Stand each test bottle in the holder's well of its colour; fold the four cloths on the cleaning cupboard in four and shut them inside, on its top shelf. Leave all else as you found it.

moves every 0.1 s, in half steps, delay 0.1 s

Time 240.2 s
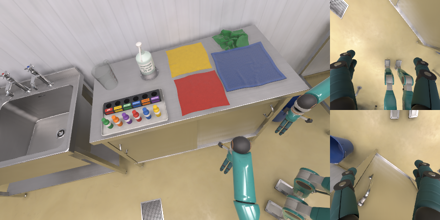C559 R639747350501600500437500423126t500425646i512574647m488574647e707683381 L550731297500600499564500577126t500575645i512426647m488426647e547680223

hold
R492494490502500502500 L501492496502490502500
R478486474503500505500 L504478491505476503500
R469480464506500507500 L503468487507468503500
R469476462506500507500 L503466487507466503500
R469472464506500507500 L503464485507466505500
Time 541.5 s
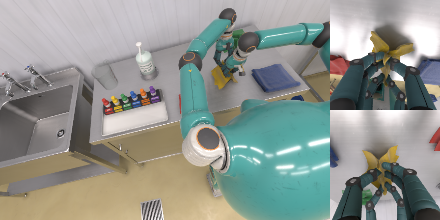C559 R556670393489597523403495476000t500486644i512501644m488503645e637623384 L553670411501598480597504524000t500509646i512492645m488495647e506618364

R502458498500474500500 L480456500500472500500
R502470498500472500500 L479466498502470500500
R502484498502472500500 L477480497504470501500
R502492500504470499500 L477488497504470501500
R500496502504470499500 L479492496506470499500
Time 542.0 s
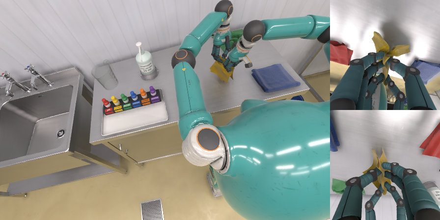C559 R556661394484596521411495454000t500486644i512501644m488503645e639619384 L549661410504598482589504545000t500509646i512492645m488495647e499613363

R500498502504472499500 L479494496506470499500
R500500502506472499500 L479496496506470501500
R498500502506472499500 L479496496506470501500
R499502504506472499500 L479498496506470501500
R497504505508472498500 L476498495508470500500
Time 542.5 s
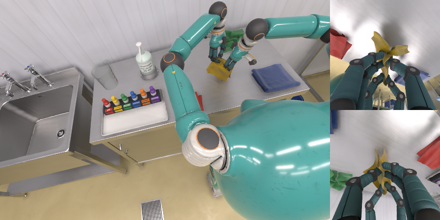C559 R556660395479595521426498432000t500486644i512501644m488503645e642619383 L544659409509599489574501567000t500509646i512492645m488495647e488613361

R497504505508472498500 L476498495508470498500
R497502505508472498500 L478498495508470498500
R495502507507472496500 L479500496508470498500
R496502509507472496500 L479500496508470498500
R494502510507472496500 L478500495508472498500
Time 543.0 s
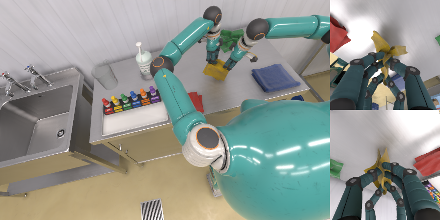C559 R554661397475594522446505416000t500486644i512501644m488503645e642619383 L539659407511599499554495584000t500509646i512493645m488495647e478613358

R494502510507472496500 L478498495508472498500
R494502510507472496500 L478498495509470496500
R494502511509474496500 L481500496509470496500
R492500512509474496500 L481500496509472496500
R492500512511472495500 L481500496509472496500
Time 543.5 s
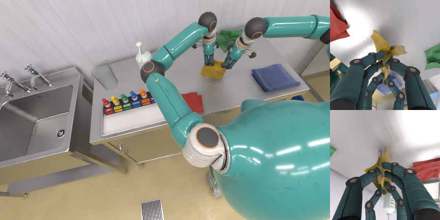C559 R552661400472594521470513406000t500486644i512501644m488502645e642620383 L535659406514599510531486594000t500509646i512493645m488495647e469614354

R493500514511474494500 L483502496511472495500
R493500514511474494500 L485502495511472495500
R493500514511474494500 L483502496509472496500
R491502514511474494500 L483504496509472494500
R491502514511474494500 L485506495511472494500
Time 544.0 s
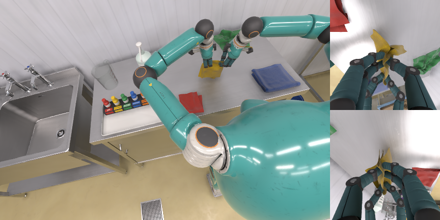C559 R549661403471593523495523403000t500486644i512501644m488502645e640619384 L531659405514596522506477597000t500509646i512493645m488495647e462614349

R491502514510474492500 L485506495511474494500
R493502514510476492500 L487506497509476494500
R496502509507486496500 L491504498505484497500
R501500504502494500500
hold
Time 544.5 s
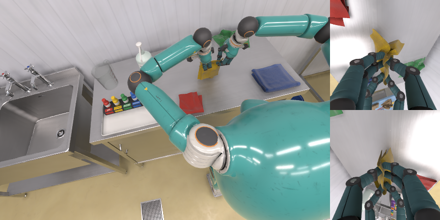C559 R546661406471592525516530406000t500487644i512501644m488502645e637619384 L528661404513593533485469594000t500509646i512493645m488495647e457616346

L496500501500498500500
hold
hold
L498500500
hold
hold
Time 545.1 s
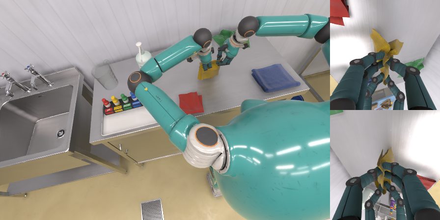C559 R546661406470592524517530406000t500487644i512501644m488502645e637619384 L529661404513593533484469594000t500509645i512493645m488495647e457616346

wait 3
R507510515513502501500 L503510512513498503500
R513520524525502503500 L506520519524498507500
R515524511519502502500e524506497 L508526507520498506500
R514522491509502502500 L508524488511498502500
R514522472504502501500 L508524472504500501500
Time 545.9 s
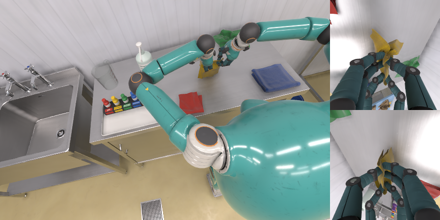C559 R548665409469589535516541410000t500487644i512501644m488502645e640620384 L530664406511589544484458589000t500509646i512493645m488495647e457618346

R516524462 L508524461
R516526462 L509526459
R515526464 L508526461
R513524464498500498500 L506524464498498500500
R511524465 L504524464496498499500
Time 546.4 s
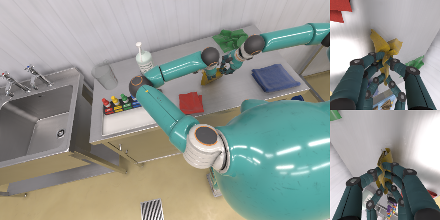C559 R551671400469588537515543411000t500487644i512501644m488502645e644623383 L533671397511588546485456588000t500509646i512493645m488495647e456622345

R509526467496500499500 L504526464
R509526467496500499500 L502526465496500501500
R509524465496502499500 L502524465494500501500
R508524463495502497500 L502524465494498499500
R509522465495500497500 L502522465496498499500
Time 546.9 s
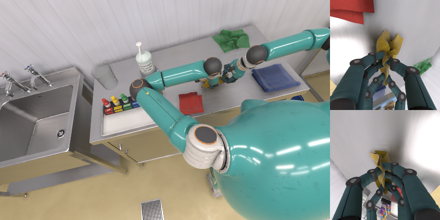C559 R553677390469589534516540410000t500487644i512501644m488502645e644627383 L535677387511590543485459590000t500509646i512493645m488495647e455626344

R511522465496500499500 L504522462496500499500
R510522463494500499500 L504522462494500499500
R510520463491500498500 L504522464490498500500
R511518465489502496500 L504520464489498498500
R511518465489502496500 L504518462489500498500
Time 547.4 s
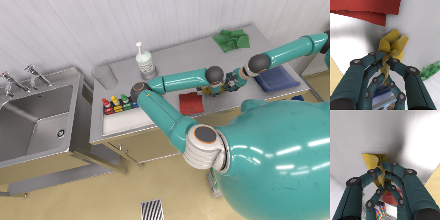C559 R554683380470591529516535408000t500487644i512501644m488502645e644631382 L536683378512592538484464592000t500509645i512493645m488495647e455630344

R510516461489500498500 L504516460489500498500
R510514461489500498500 L505514460487498499500e502502502
R510512461487500497500 L505512460485498499500
R510508463487500497500 L504508462487500499500
R507504476491500498500 L503504475491500498500
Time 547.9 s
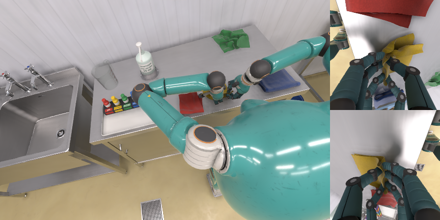C559 R556687370472594519517525405000t500487644i512501644m488502645e644634382 L538687367514595528483474595000t500509645i512493645m488495647e455632344

hold
hold
hold
R502500500498502498500t500522488m500483491 L498500498498500500500t500474484i500516492m500522488
R503498497t500513493i500495496m500493495 L497500497496500501500t500485491i500507496m500511493
R503498497498500498500t500496499i500514501m500513500 L499500494496498501500t500506498i500490500m500490498
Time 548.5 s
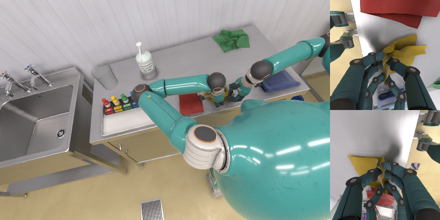C559 R557687366473595515517520403000t500487644i512501644m488502645e643634382 L539687364515596524483478596000t500508645i512493645m488495647e455632344

R503498497496500499500t500483501i500521502m500520501 L499498494496498501500t500521500i500478502m500482499
R503498497496500499500t500480502i500528502m500528502 L499498496496500499500t500524501i500477502m500477500
R501498496496500499500m500521501 L501498496496500499500m500479501
R501498494t500494501i500511501m500511501 Lt500508500i500493500m500488500
R501498496496500499500i500504500 L501498496496500499500t500502500m500495500
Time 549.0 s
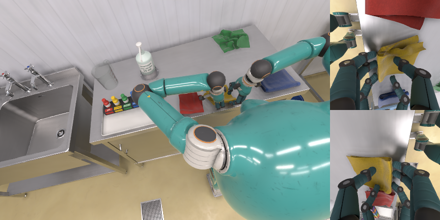C559 R557687365474596512517517403041t500469645i512527646m488527647e644634382 L539687362515597521482482597040t500530646i512471647m488474646e455632344

R501498496 L501498494
R501498496496500499500 L501498496496500499500
R501498494 L501498496
R501500496498500500500 L501498496496500501500
R501500496496500501500 L501498496496500501500
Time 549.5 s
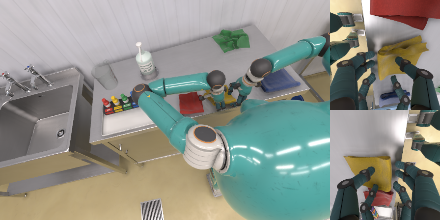C559 R558686364474596509517513402045t500468646i512531646m488531647e644634382 L539686361515597517482485597046t500532645i512469646m488469646e455632344

R501498496496500499500 L501500496496500499500
R501498496496500499500 L501500496
R501498496 L499498496498500498500
L499498496
hold
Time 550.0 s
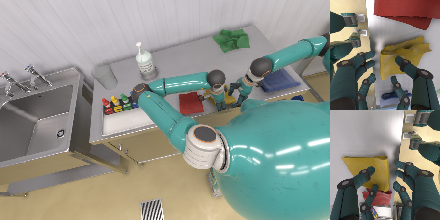C559 R558686363474597506517510402045t500468646i512531646m488531647e644634382 L539686359516598514482489598046t500532645i512469646m488469646e455632344

hold
hold
R500476502499502496500 L500476502498498502500
R501454504500504492500 L499454504497498505500
R501450506502502489500 L497450505495498505500
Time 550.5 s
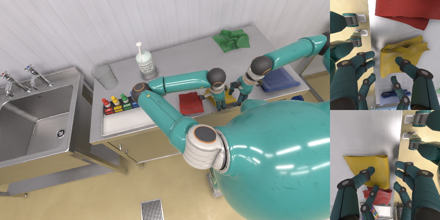C559 R558683363476597506516510402045t500468646i512531646m488531647e644632382 L539683359515598514482489598046t500532645i512469646m488469646e455630344

R504462509499502488500 L493462506495498507500
R510468518499500486500 L484468512494500510500
R518472527499500484500 L478472519492500510500
R526476535497500484500 L467476526492500510500
R530482543497500484500 L459480529494500511500
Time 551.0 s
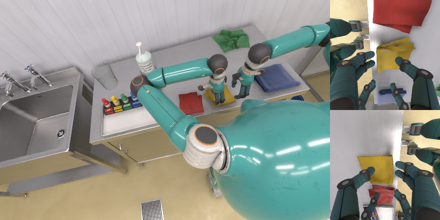C559 R561673367489599505517507402045t500468646i512531646m488531647e640623384 L535673363507599508482493598046t500532645i512469646m488469646e457622346

R535486550499500484500 L452486533494500511500
R538492551499500486500 L450492534494500510500
R524496534 L466496524495500505500
R509498512499500496500
hold
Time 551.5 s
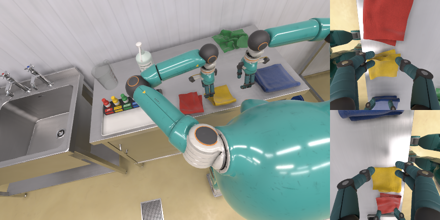C559 R570670378499600503517503402045t500468646i512531646m488531647e644619383 L524670370500600503482497598046t500532645i512469646m488469646e454619343

hold
hold
L523508493498500500500
L544516488
R500502500 L548522487496500501500
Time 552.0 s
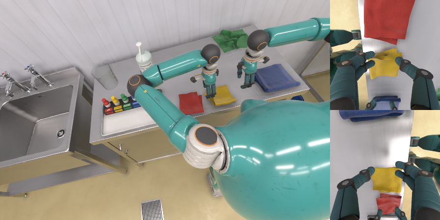C559 R570670378500600503517503402045t500468646i512531646m488531647e644618383 L528671369500600502482498598046t500532645i512469646m488469646e455619344

L541524489
L531528491498500498500
L520530496498500498500
L510534498498500498500
L504536499
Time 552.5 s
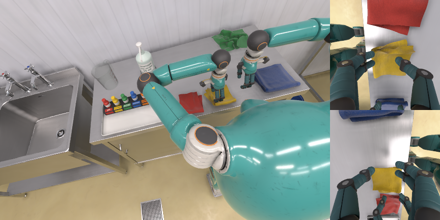C559 R570670378500600503517503402045t500468646i512531646m488531647e644619383 L536679367500600500482500598046t500532645i512469646m488469646e463624350

L500542500e500518498
L500544500
L500528500
hold
hold
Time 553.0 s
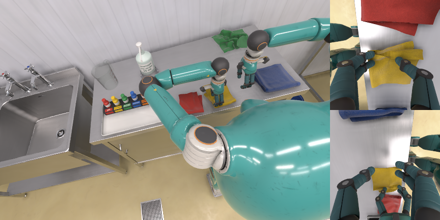C559 R570670378500600503517503402045t500468646i512531646m488531647e644619383 L536688367500600499482501598046t500532645i512469646m488469646e463629350

hold
L498502500
L498504500t500499500
L500506500498500500500
hold
L500504500
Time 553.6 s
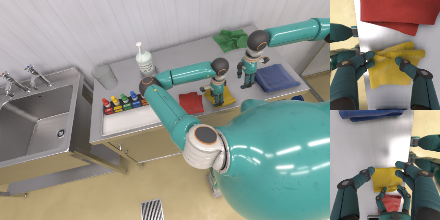C559 R570670378500600503517503402045t500468646i512531646m488531647e644619383 L536689367500600499482501598045t500531645i512469646m488469646e463629350

L500504500
L500504500
L500504500
L500504500t500501500
L500504500
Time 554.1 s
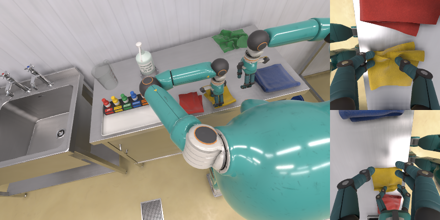C559 R570670378500600503517503402045t500468646i512531646m488531647e644619383 L536690367500600499482501598045t500531645i512470646m488470646e463630350

L500506500
Lm500500501
hold
L500506500i500499501m500499501
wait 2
L500488500
L500478500i500499501m500498500
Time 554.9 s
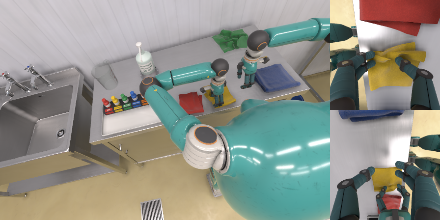C559 R570670378500600503517503402045t500468646i512531646m488531647e644619383 L536690366500600498482502598044t500532645i512470646m488471647e463630350

R500498500 L498470500502500500500
L500468498
L500466500m500501500
L500468500m500501500
L500480500
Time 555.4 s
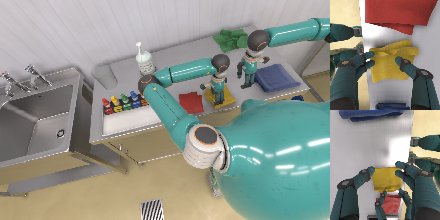C559 R570670378500600503517503402045t500468646i512531646m488531647e644619383 L536682366500600499482501598046t500532645i512469647m488469647e463626350

hold
hold
R511494520502512502500 L498482517504500499500
R522488542505526503500 L495466532508500500500
R528486551505530503500 L496460538509500502500
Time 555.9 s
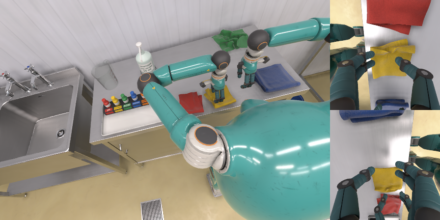C559 R570670380500600504514504401045t500468646i512531646m488531647e645618383 L536678368500600500482500598046t500532645i512469647m488470647e463624350

R528488551505532503500 L496464540509500502500
R526490554505532503500 L497470542509500502500
R525492556505530505500 L496476546510500500500
R527492558508526507500 L498482548510496500500
R527492558510522506500 L501484549512492499500
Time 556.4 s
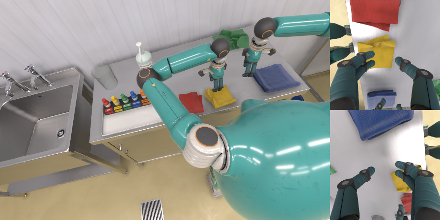C559 R578667394498600508485508402045t500468646i512531646m488531647e653617380 L535669379499600508482492598046t500532645i512469647m488470647e464618351

R525492558510518508500 L503488551512490499500
R526492560510518508500 L504488554512490499500
R526492562510520508500 L504490556512490499500
R526494562512520508500 L505490558512490499500
R526494564512520508500 L505490560512490499500
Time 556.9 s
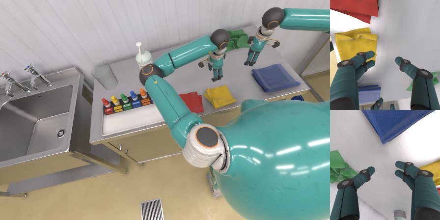C559 R585664410494598518465514407045t500468646i512531646m488531647e659616377 L536666394499598519474481595046t500532645i512469647m488470647e468616353

R524494564510520508500 L507490562512490499500
R525494566510520508500 L508490566514490499500
R525494568510518508500 L511492567514490499500
R525494568510518508500e503496497 L511492569512490499500
R526496570512520508500 L512494571512490499500
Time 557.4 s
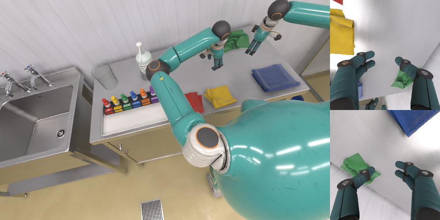C559 R592663428491595528448520417045t500468646i512531646m488531647e662617376 L538663411497595530465471589046t500532645i512469647m488470647e475615357

R524496571512520508500 L514494573514490499500
R524500571510520508500 L514496575514490499500
R525496574510520508500 L517496578512490499500
R525496576510520508500 L518496582512490499500
R523498577512518508500 L519498584514492499500
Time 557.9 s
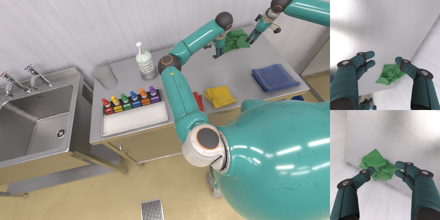C559 R599662448491592539432522431045t500468646i512531646m488531647e661618377 L542662432494592539456462582046t500532645i512469647m488470647e488615361

R522500573511518506500 L517498578512492499500
R514500546507512505500 L511500549508494500500
L506500517
hold
hold
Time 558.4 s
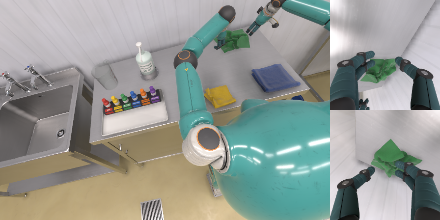C559 R604662463491588546423523441045t500468646i512531646m488531647e656620379 L546662447492588546452456576046t500532645i512469647m488470647e502615364

hold
hold
L500500500
B500496500
B500490500
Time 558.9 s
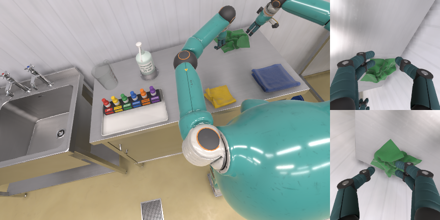C559 R604662463491588546423523441045t500468646i512531646m488531647e657620379 L546661447492588546452456576046t500532645i512469647m488470647e502615364

R504500501 B501483500
B501476499
B501471499
B501468500
B501467500
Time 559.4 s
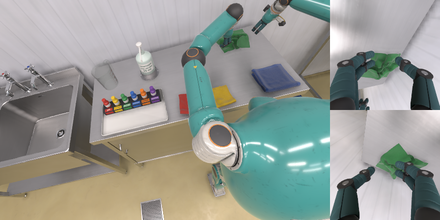C559 R614662465492588546423524441045t500468646i512531646m488531647e667620381 L556661449492588546452456576046t500532645i512469647m488470647e511615366

B500467500
B500470499
B501473499
B501477500
B501484500
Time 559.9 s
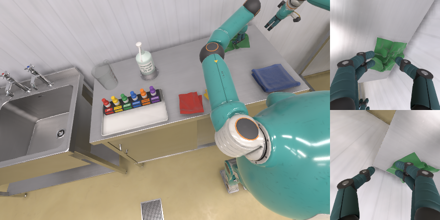C559 R631662468491588547422523441045t500468646i512531646m488531647e683620384 L573661453492588546452456576046t500532645i512469647m488470647e528615369

B500491500
hold
hold
hold
hold
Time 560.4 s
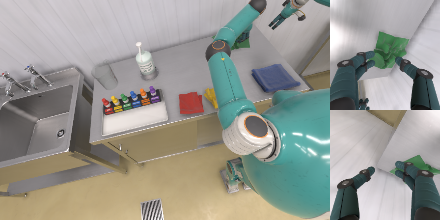C559 R636661469491588547422523441045t500468646i512531646m488531647e688620385 L578661454492588546452456576046t500532645i512469647m488470647e533615370

hold
hold
hold
R485508497501488494500t500503500i500498500m500497500 L495508503500504500500t500498500i500503499m500503500
R471516496502474489500t500511500i500489500m500488500 L491516506500508500500t500489500i500512499m500511500
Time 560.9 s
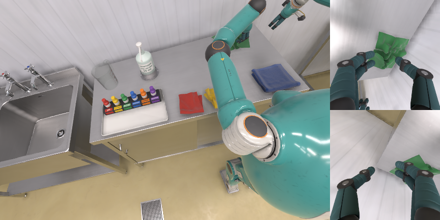C559 R636662469491588547422523441045t500468646i512531646m488531647e688620385 L578661454492588546452456576046t500532645i512469647m488470647e533615370

R464520494501468487500t500512500i500488500m500487500 L487520507498510502500t500488500i500513500m500512500
R466518493501468487500t500512500i500488500m500487499 L487518507498510502500t500488500i500512500m500512500
R466518493501470485500t500511500i500488500 L490520508500510500500t500488500i500512500m500512500
R466518495501470485500t500505500i500495500m500494500 L490520508500510500500t500494498i500505498m500505498
R466518495501468487500t500505500i500495500m500495500 L487518507500510502500t500498500i500503500m500503500
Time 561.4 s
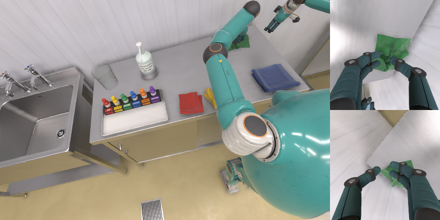C559 R627666468489589545444532423017t500483646i512517647m488516647e683621387 L575666456496589546459456580017t500518646i512483647m488484647e531618370

R466518495501468487500t500503499m500498500 L487518507500510502500t500496499i500503499m500504499
R466520493501470487500t500509497i500494498m500495498 L489520506498510502500t500487495i500510497m500510497
R464518494503470487500t500502499i500499499m500498499 L490518508498510502500t500499500i500501500m500501500
R466518495503470487500t500505498i500496498m500495498 L492518508500512500500t500493497i500506498m500506498
R466518495501470487500t500499501i500500501m500500501 L489520506500510500500t500506503i500496502m500496502
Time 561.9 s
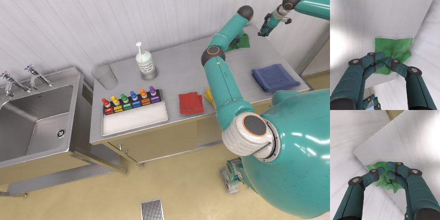C559 R617671466488590543473538412002t500491644i512511646m488511646e678623389 L572671458498589546468456584000t500507642i512492644m488492645e529621370

R466518493501468487500t500503500i500498500m500498500 L487520507498510500500t500498500i500502500m500502500
R466518493501468487500t500496502i500501502m500502502 L490518508498510502500t500494497i500505498m500505498
R466518495501470487500i500501501m500501501 L492518508500510502500t500503502i500498501m500498501
R468516495501472487500 L491518506500510502500
R481510496500482492500 L493510504
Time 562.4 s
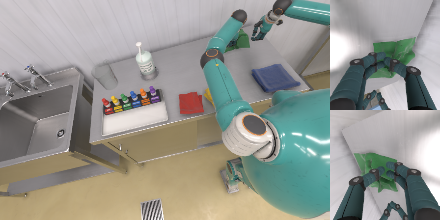C559 R608676465486591540505541409004t500490645i512511647m488510647e670625390 L569676460502589545477456587000t500506642i512494644m488494644e528624370

R494504499 L496502501500502500500i500498501
hold
L502500500
hold
hold
